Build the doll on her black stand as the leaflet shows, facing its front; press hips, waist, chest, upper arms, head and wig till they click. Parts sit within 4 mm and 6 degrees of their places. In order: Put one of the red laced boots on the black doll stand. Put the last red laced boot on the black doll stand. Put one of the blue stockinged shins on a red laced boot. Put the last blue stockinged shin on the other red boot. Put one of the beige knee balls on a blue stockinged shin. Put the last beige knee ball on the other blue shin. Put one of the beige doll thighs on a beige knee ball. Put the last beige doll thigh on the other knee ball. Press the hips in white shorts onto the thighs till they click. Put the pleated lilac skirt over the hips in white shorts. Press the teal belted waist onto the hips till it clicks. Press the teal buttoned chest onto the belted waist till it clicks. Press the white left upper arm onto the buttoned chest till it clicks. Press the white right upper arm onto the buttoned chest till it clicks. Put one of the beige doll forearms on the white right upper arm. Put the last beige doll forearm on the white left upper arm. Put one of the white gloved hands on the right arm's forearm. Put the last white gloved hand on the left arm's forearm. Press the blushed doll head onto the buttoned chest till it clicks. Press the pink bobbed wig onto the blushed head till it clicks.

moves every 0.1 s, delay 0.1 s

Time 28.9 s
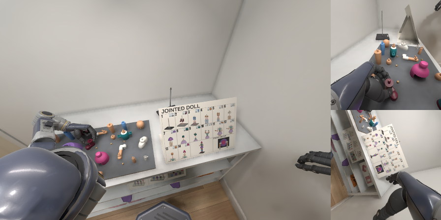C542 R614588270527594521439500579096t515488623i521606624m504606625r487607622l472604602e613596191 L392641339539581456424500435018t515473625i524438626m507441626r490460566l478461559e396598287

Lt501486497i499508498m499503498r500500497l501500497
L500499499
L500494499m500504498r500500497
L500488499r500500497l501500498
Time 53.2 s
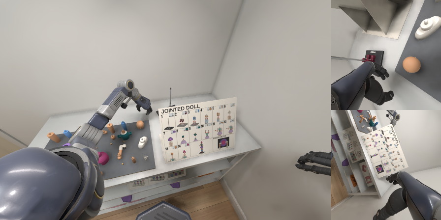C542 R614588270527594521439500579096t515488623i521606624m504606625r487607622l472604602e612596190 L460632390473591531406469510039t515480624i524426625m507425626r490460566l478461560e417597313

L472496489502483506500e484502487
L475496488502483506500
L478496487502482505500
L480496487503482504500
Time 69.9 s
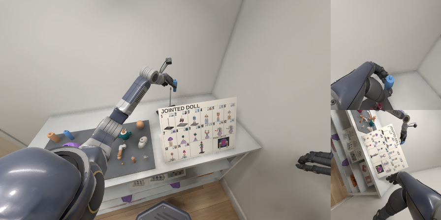C542 R614588270527594521439500579096t515488623i521606624m504606625r487607622l472604602e612596190 L516592405569570515521500402019t515472624i524437625m507439625r490457556l478458551e439598323

L497536499
L497540498e497519486
L498540498
L497535499
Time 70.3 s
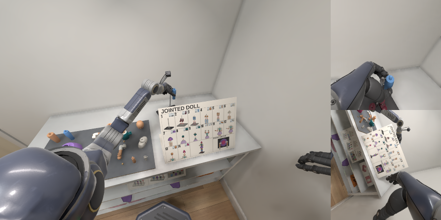C542 R614588270527594521439500579096t515488623i521606624m504606625r487607622l472604602e612596190 L515609405569571515521500402019t515472624i524437625m507439625r490457556l478458551e439607317

L498530498
L498523498
L499516499
L499508500
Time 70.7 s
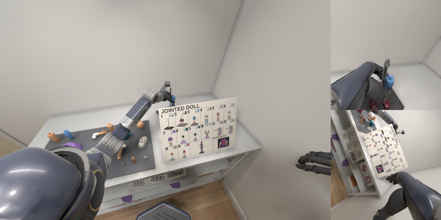C542 R614588270527594521439500579096t515488623i521606624m504606625r487607622l472604602e612596190 L515620405569571515521500402019t515472624i524437625m507439625r490457556l478458551e439612312

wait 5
L499499499t503483495i499510497
hold
L499499499
hold
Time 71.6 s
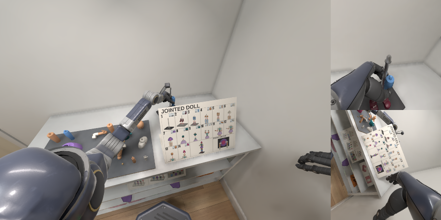C542 R614588270527594521439500579096t515488623i521606624m504606625r487607622l472604602e612596190 L514621405569571515521500402019t516472624i525438625m507439625r490457556l478458551e439612312

L499499499
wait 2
L498502499501500500500
L498505498502501501500
L498508499
L499509499
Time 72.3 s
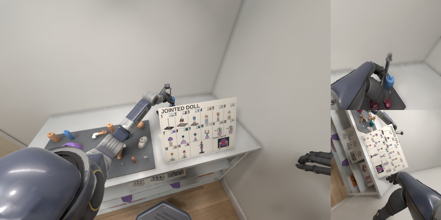C542 R614588270527594521439500579096t515488623i521606624m504606625r487607622l472604602e612596190 L514622405569571515520502402019t516472624i525438625m507439625r490457556l478458551e439613311

L499509499
L499507499
hold
L499501500e498498501
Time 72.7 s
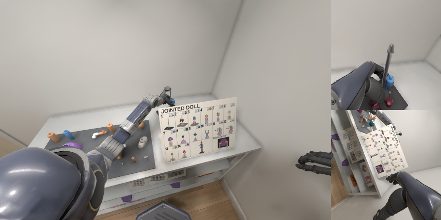C542 R614588270527594521439500579096t515488623i521606624m504606625r487607622l472604602e612596190 L514626405569571515520502402019t516472624i525437625m507439625r490457556l478458551e439615310

Le498498502
hold
Lt501488497i498508498m499505498
Lt500496499i499503499m500502499
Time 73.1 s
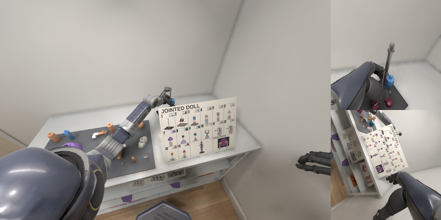C542 R614588270527594521439500579096t515488623i521606624m504606625r487607622l472604602e612596191 L514626405569571516520502402019t516472624i525437625m507439625r490457556l478458551e438614310

Lt500501500i500499500m500499500
Lt500502500i500498500m500498500
Lt500503500i500497500m500496500
Lt500504500i500496500m500495500
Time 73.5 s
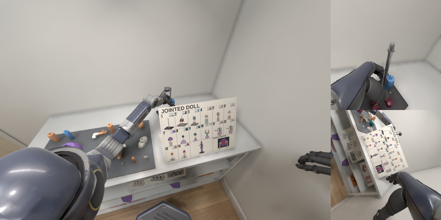C542 R614588270527594521439500579096t515488623i521606624m504606625r487607622l472604602e612596191 L514626405569571515520502402023t517474624i524435626m507438625r490457556l478458551e438614310

L500499499t499506500i500493500m500492500r500502503l500501501
Lt499503500r500501503l501502505
Lt499501500m500495501r500502506l500501504
Li499499500r500501503l500501503
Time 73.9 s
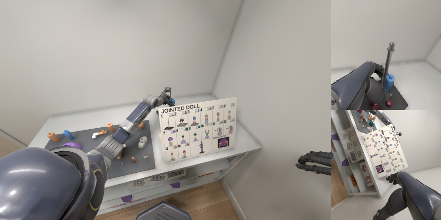C542 R614588270527594521439500579096t515488623i521606624m504606625r487607622l472604602e612596191 L514626405569571515520502402035t516479624i524429626m507430625r490458559l479460554e439614310

L498498499r500500502l500500502
L490492496r500500502
L479487493500499500500r500499503l501500502
L467487494497495500500r500500502
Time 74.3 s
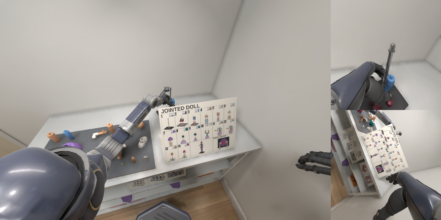C542 R614588270527594521439500579096t515488623i521606624m504606625r487607622l472604602e612596190 L511624404569571516521502402035t515479624i523428626m507428626r490459563l478460557e436615309

L457489496494491501500t500502500i500498500m500498500r500500502l500500502
L451492501492488502500e485495498
L449494505492486502500l500500501e485491502
L448496507492485503500r500501501
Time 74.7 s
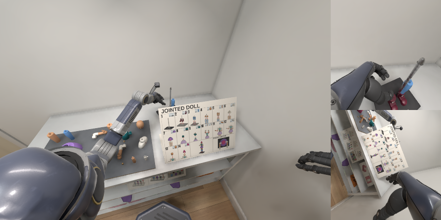C542 R614588270527594521439500579096t515488623i521606624m504606625r487607622l472604602e613596191 L492620404564574519535493407038t515480624i523426626m507427626r490459565l478460559e430613307

L448498506492485503500
L448500504492485503500
L447500502492485503500e488491501
L448501500493484503500e487492500
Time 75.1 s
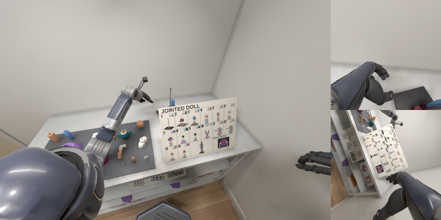C542 R614588270527594521439500579096t515488623i521606624m504606625r487607622l472604602e612596191 L468620407556579524556485419039t515480624i523426626m507426626r490460566l478461559e425610308

L448501497494484503500e488494499
L449502493493485503500e489495497
L449501490494485503500e489495496
L450501487494484503500e489497494
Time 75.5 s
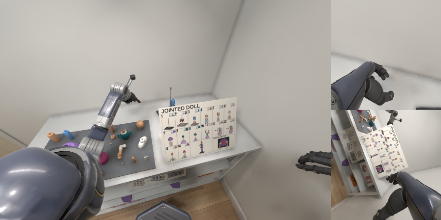C542 R614588270527594521439500579096t515488623i521606624m504606625r487607622l472604602e613596190 L445621405546584528575480437039t515481624i523426626m507426626r490460566l478461559e420608306

L451502484494484503500e489498494
L452502481494484503500e489499492
L453501478495485503500e490499491
L454500475495485504500e490500490
